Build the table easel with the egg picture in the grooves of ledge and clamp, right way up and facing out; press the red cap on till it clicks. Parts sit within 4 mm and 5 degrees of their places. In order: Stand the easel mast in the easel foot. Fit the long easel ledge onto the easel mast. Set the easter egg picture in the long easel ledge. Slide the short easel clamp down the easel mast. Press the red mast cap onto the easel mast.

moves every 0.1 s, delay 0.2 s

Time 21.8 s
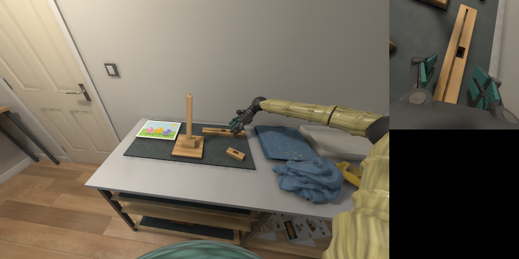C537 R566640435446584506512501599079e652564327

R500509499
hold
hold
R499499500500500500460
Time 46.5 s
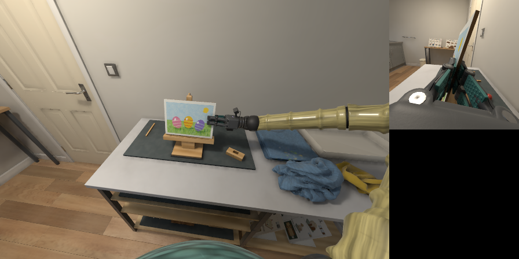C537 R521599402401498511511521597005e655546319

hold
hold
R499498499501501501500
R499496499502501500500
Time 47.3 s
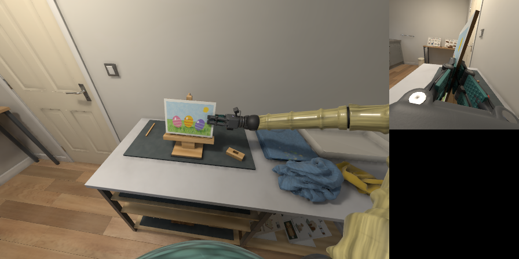C537 R521598402401498512511518598005e655546319

hold
R499501499
R499502499499499501500
R499503499
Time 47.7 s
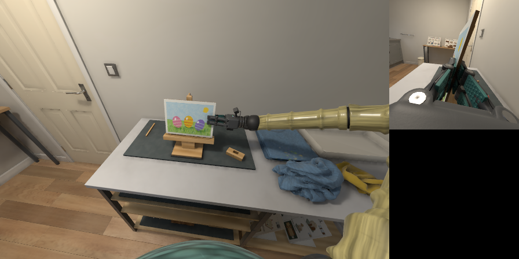C537 R521599402401498512512518598005e655546318

R499504499500500500500
R499505498
R499504498500500500500
R498503499
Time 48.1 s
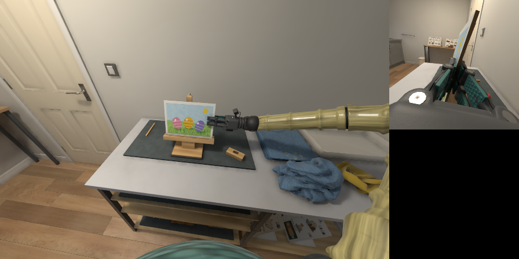C537 R521601402401499512511518598005e654547319

hold
hold
hold
R500500499500500500524
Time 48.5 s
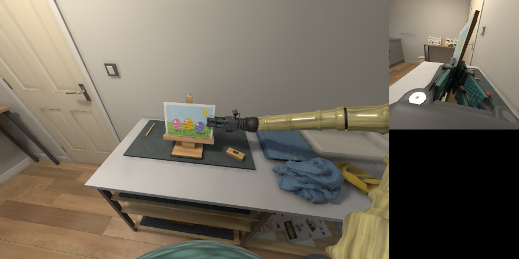C537 R521602402401499512511519598005e654547320

hold
hold
hold
hold
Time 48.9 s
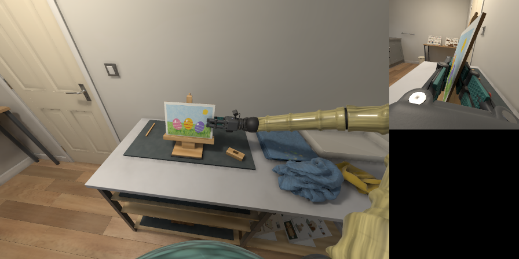C537 R521602401401500512511519598030e654547319

R499499500
R505499499
R516500498
R529500496
R539501495500500499500
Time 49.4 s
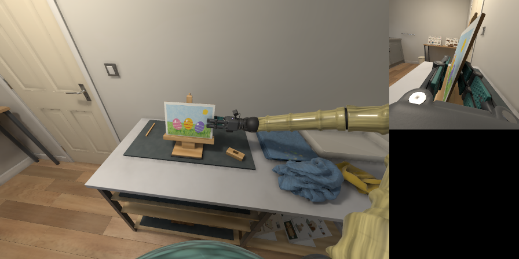C537 R523602401401500512511519598030e656547317

R537505493499501495539
R526512492497503489500
R516517492497505484500
R511519492497506482500
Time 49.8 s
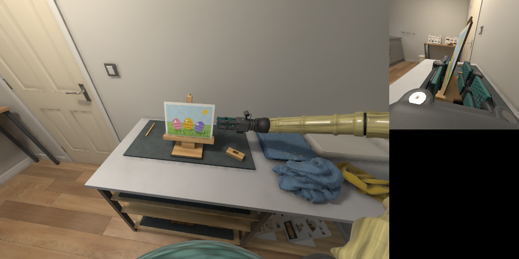C537 R538604399401505514514519597042e663546306

R510520491496506482500
R512520491496506482500
R512520492496506481500
R511520492496506481500
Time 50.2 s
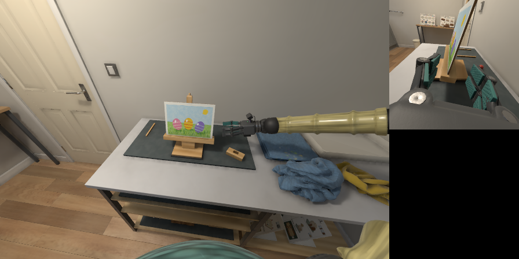C537 R544613395407530521528519594069e661533300

R510520492496507481500
R510520491497507481500
R511519491497507482500
R511520492496507482500
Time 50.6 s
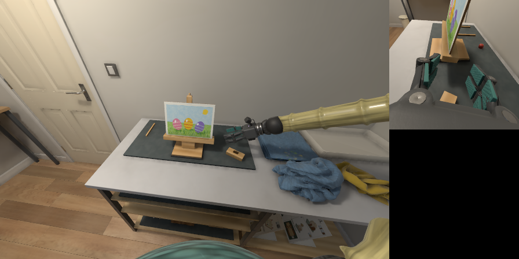C537 R549621392421555528542514590069e650513300

R511520492496507481500
R510519492497506481500
R509516492497506484500
R507512494498505489500
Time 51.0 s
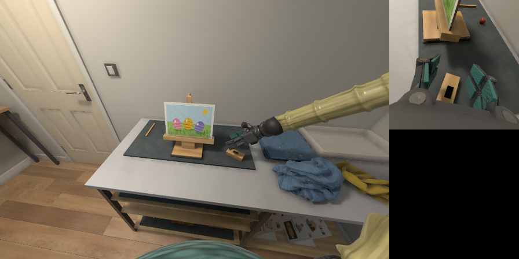C537 R555630388442575532554506584069e631496304

R504507497499503493500
hold
hold
hold
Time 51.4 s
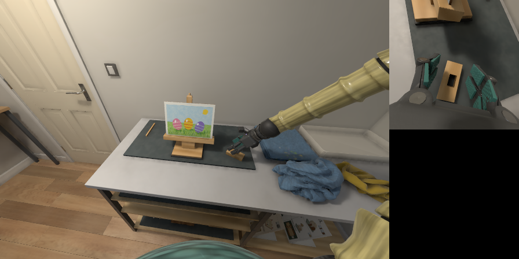C537 R557635386455583533559499581069e621490307

R500500500
R501504499499499500500
R502511498
R503517499499500500500
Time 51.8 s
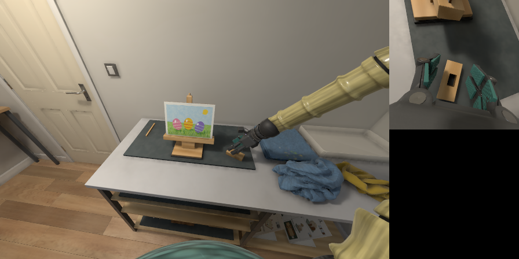C537 R557635386455583533559499581069e621490308

R502521499499500500500
R501518499
R500511500
R499505500
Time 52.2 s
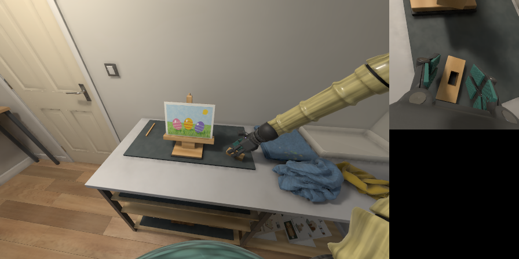C537 R558643386455584531558501581069e625497312

hold
hold
R500500499500500500460
R500500499500500500460
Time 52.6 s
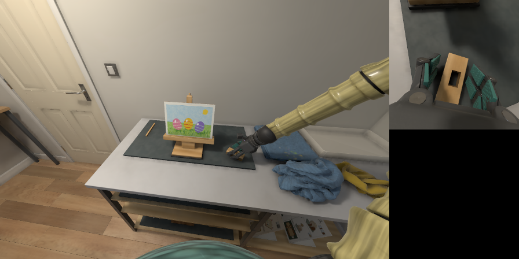C537 R558645386455584531558501581069e626498313

R500500500500500500460
R499500500500500500460
R499501500500500500490
R499501500500500500490
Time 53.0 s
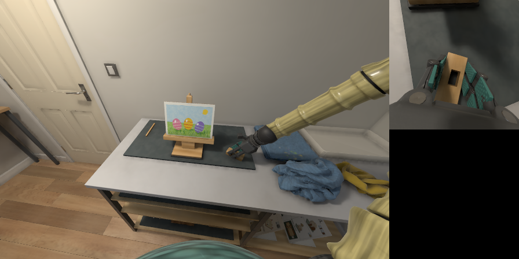C537 R558645386455584532558500581044e626498313

R499500500500500500490
R499493500
R499485500
R499477500
R499474499
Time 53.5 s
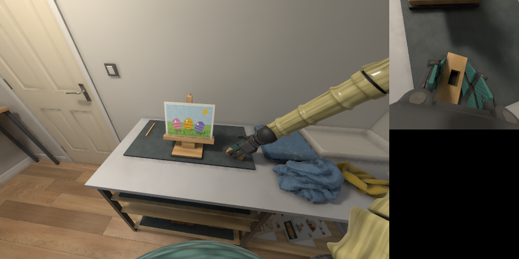C537 R558643386455583532558500581044e624495311

R500478500
R500486500
R500494501
R500498500
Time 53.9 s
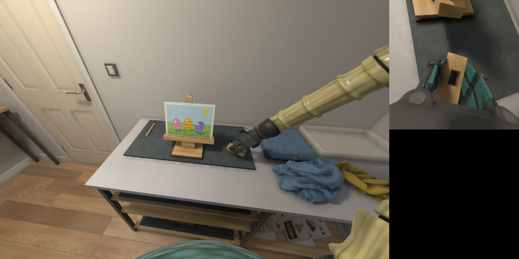C537 R559633386455584532558500581044e619488306

hold
hold
R495493509500499500500
R491485520500497500500
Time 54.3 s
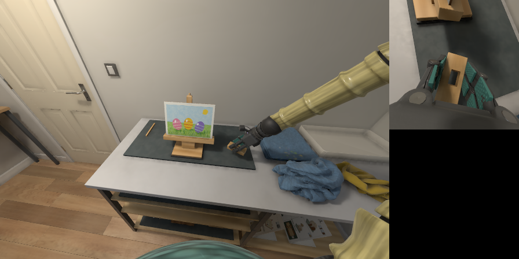C537 R559633386455584532558500581044e619487306

R486476530499496500500e470487509
R483470535500496500500
R482464536500495500500
R483461534500495500500
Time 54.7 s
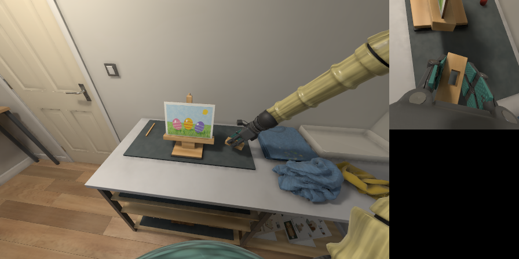C537 R553623398454584529554501584044e607482309

R482458531500494500500
R481456528500494500500
R482454524499494500500
R482453521499495500500
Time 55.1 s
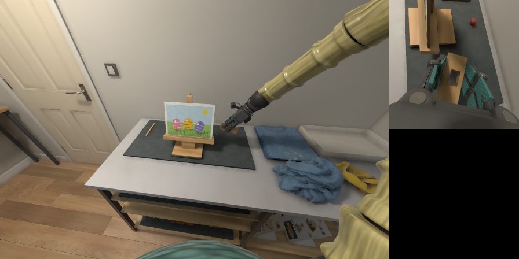C537 R546608410452584524547501588044e591476310

R481452518499495501500e481492495
R480451515499494501500e484493495
R479452511498493501500e483493495
R476452508498493501500e483494496
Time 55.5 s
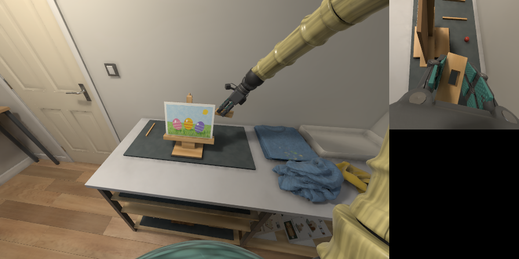C537 R538587419450584519540503592044e581472308

R472452505498494501500e483495496
R470454502497494501500e483496498
R465459499496493501500
R460466497496492502500
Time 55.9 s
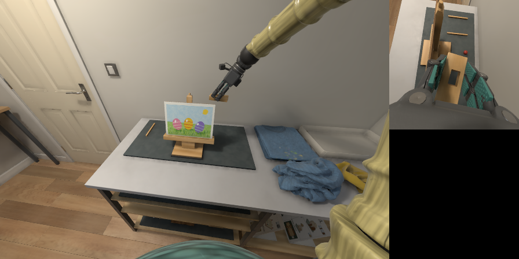C537 R527566422448585511530507595044e572469306

R453477494496492502500
R450488493495493502500
R450500493495494503500
R454509494496495503500
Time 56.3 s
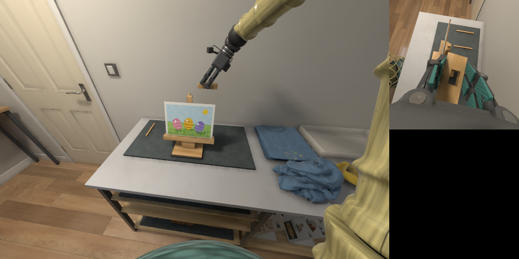C537 R506553420446584498518514597044e563469309

R467511496497496502500
R480507498
R491503499
hold
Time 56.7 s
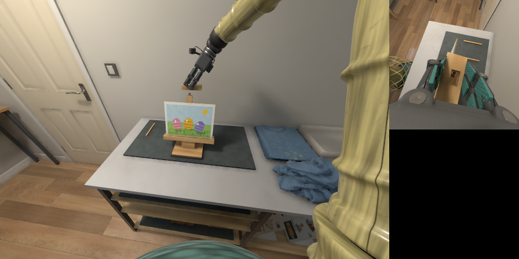C537 R491557418444582490512519597044e557472313

hold
hold
R501504500499500500500
R501508501499501500500
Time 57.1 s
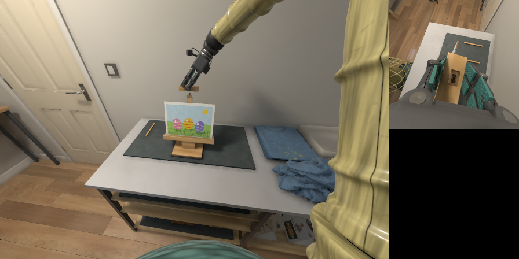C537 R490557418444582491512519597044e556472313

R501511501499501500500
R501511500499501500500
R500513498
R499515496
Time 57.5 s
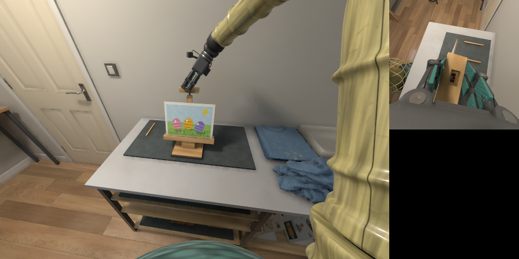C537 R491560418443582490513521597044e557473315

R499517495
R499517496
R499516496
R499514497
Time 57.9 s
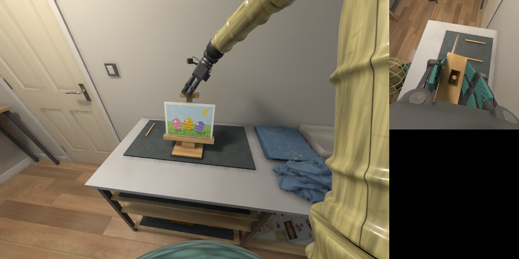C537 R491567416443582490513521597044e557474316

R499510497
R499507497
R499505498
R499505498
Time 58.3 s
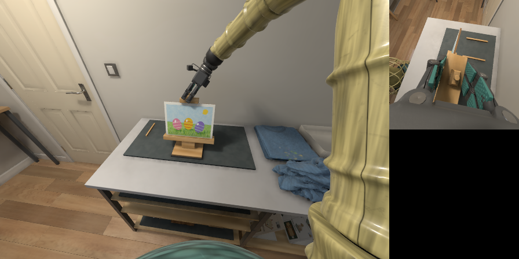C537 R490573415443582490513521597044e557474317

R500503499
hold
hold
R500501499500500500523
hold
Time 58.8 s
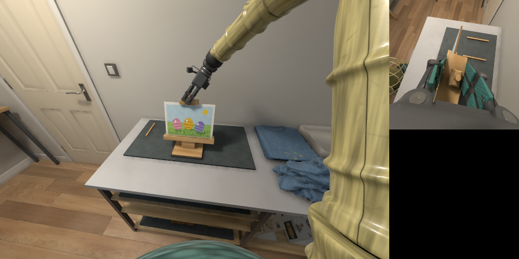C537 R490574415443582490513521597044e557475318

R500501500
hold
R503495500
R509486501
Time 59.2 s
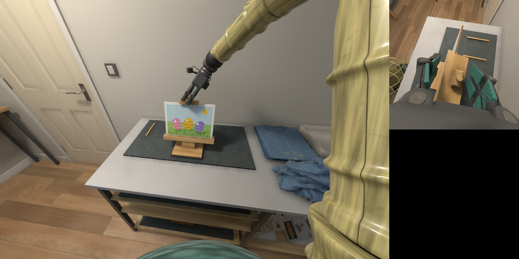C537 R490575415443582490513521597067e557475318

R516475502
R521467504501499500500
R518466506504494500500
R510470508508488501500
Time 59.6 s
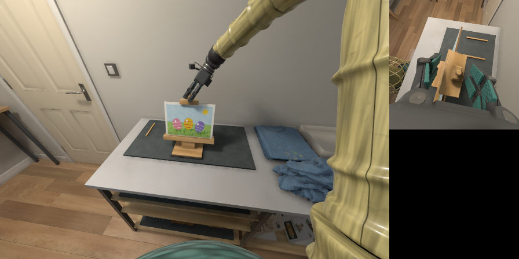C537 R495567416443582490513521597067e561472314

R503474509511484502500
R499478509512483502500
R498482508513482501487
R497485508513482502500
